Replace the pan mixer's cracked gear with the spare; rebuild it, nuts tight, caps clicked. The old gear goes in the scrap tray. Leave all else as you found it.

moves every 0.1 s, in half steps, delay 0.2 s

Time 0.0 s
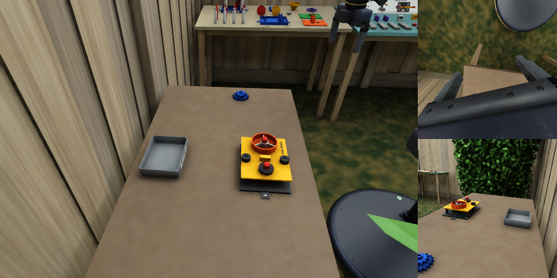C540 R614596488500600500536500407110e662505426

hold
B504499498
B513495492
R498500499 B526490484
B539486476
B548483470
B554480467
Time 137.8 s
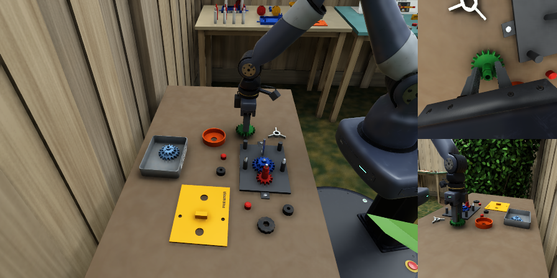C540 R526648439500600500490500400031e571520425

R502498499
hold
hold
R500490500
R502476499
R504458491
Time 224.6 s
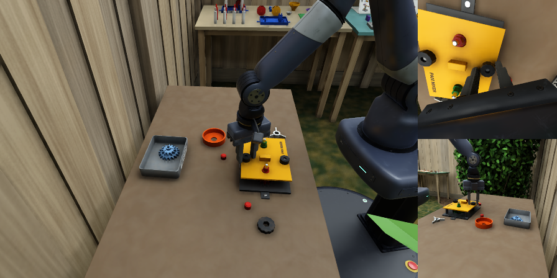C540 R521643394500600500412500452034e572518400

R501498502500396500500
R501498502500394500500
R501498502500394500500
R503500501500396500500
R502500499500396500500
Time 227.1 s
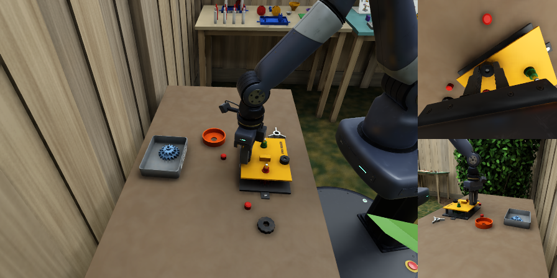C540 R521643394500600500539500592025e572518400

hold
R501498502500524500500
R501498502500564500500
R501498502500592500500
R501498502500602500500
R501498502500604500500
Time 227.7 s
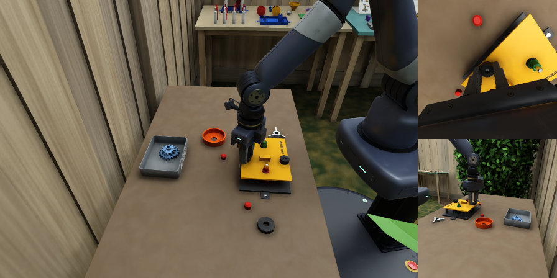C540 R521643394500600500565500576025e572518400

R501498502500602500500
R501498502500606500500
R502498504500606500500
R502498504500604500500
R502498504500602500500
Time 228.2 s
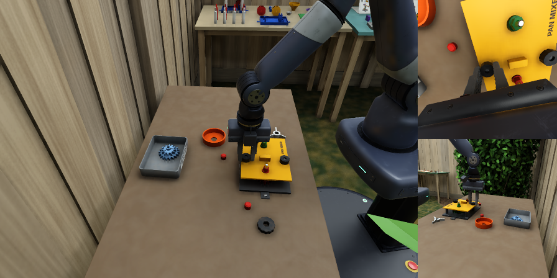C540 R521643394500600500598500479025e572518400

R504498503500602500500
R504498503500604500500
R504498503500604500500
R504498503500606500500
R504498503502604499500
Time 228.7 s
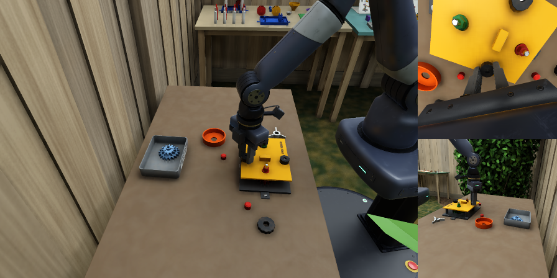C540 R521643394500600500547500412025e572518400

R504498503502604499500
R503498501502602499500
R503498501502604499500
R503498501502604499500
R503498501502604499500
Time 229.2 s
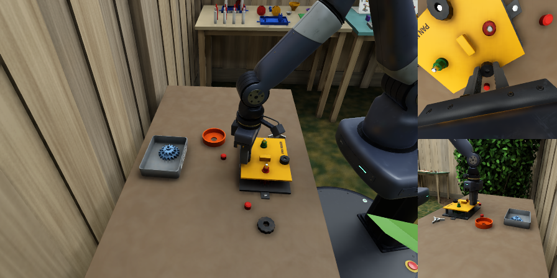C540 R521643394500600500454500411025e571518400

R503498501502602499500
R503498501502602499500
R503498501500582500500
R503498501500542500500
hold
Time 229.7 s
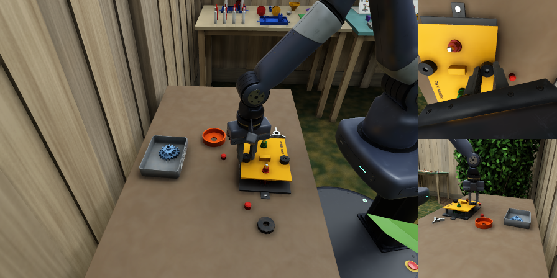C540 R521643394500600500401500489025e571518400

hold
R503498501500504500513
hold
hold
hold
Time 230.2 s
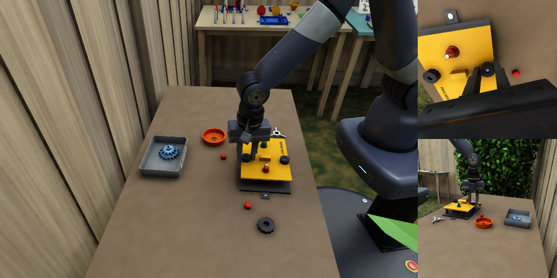C540 R521643394500600500400500495037e572518400

R500496500
R500484500
R499468503500500500540
R495452512500494500540
R486446525500484500540
R471468549500474500540
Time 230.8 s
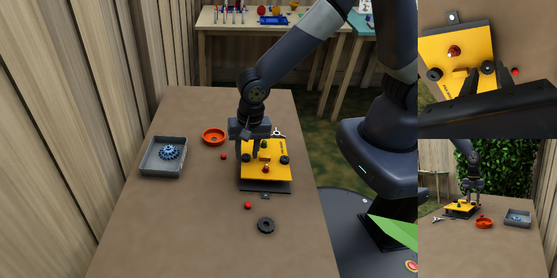C540 R521640394500600500400500495039e574516401

R456500572500466500534
R448520583500460500500
R449524585500456500500
R452524581500454500500
R454522573500454500500
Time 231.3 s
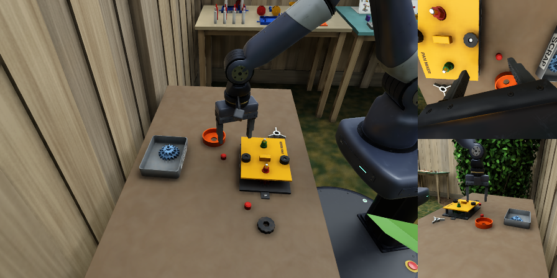C540 R512635409500600500405500470084e572517408

R462520562500456500500
R470520551501458502500
R480522535501464502500
R487522523500472500500
R494512510500484500500
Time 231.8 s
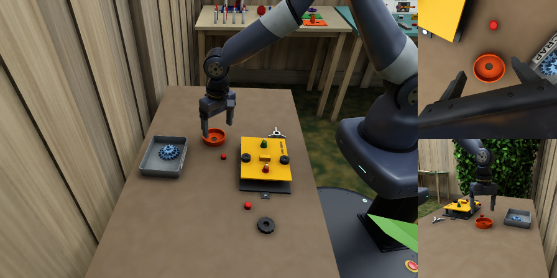C540 R500641427500600500425500434091e562527417

hold
R502498499
hold
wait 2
R500506504
R499514507
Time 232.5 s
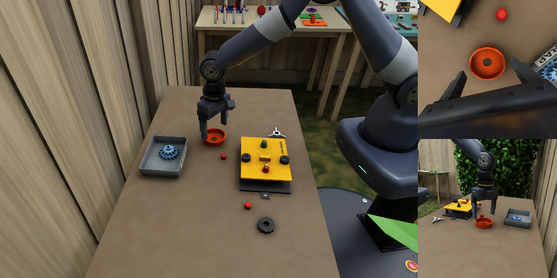C540 R498644430500600500435500424091e560530419

R500522504
R501524502
R503526501
R501524502
R500520500
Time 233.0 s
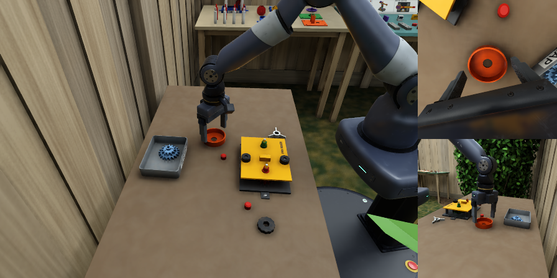C540 R498649431501600500435500424091e558532420

R502514499
R502506499
hold
hold
R503500501501500502482
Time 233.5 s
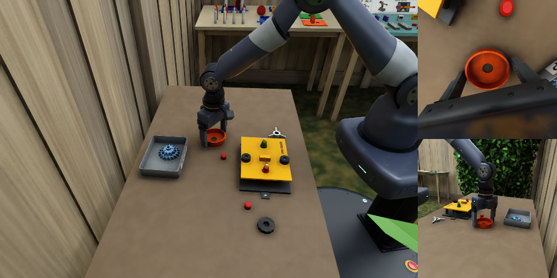C540 R498654431501600500435500424091e555535420

hold
hold
hold
R500494500
R502482499
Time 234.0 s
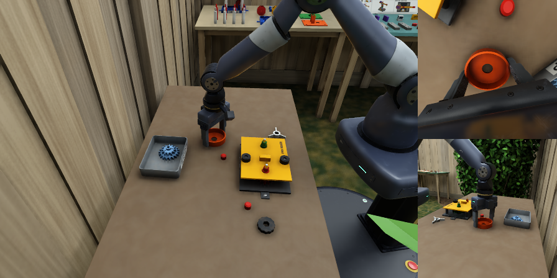C540 R498654431500600500435500424079e555535420

R505466497
R521450489
R543442478
R563444465
R576452456
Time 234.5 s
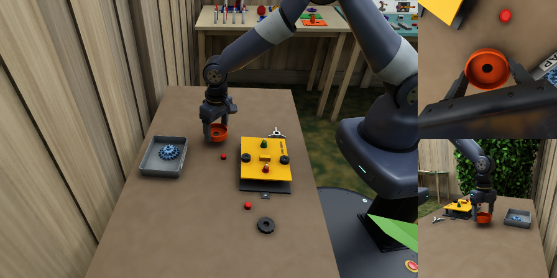C540 R501646429500600501435500424078e559530419

R583456452
R585456452
R584458454
R583462455
R574482460
